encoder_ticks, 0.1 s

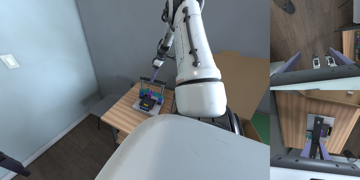R joints -27 144 -62 76 23 59 100, 306 -696 258, 21 1 -98, -3 100 0, 31. L joints 85 25 -79 92 -94 99 -115, 479 95 192, 0 0 -100, 0 -100 0, 128. Torso joints 404. Base. Head -60 34. Camera 114 -77 591, 41 -72 -57, -87 -50 0
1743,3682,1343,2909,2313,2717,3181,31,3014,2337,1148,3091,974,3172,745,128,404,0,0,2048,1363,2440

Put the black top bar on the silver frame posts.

1752,3670,1357,2908,2289,2704,3194,20,3014,2337,1147,3090,974,3171,744,128,404,0,0,2048,1364,2440
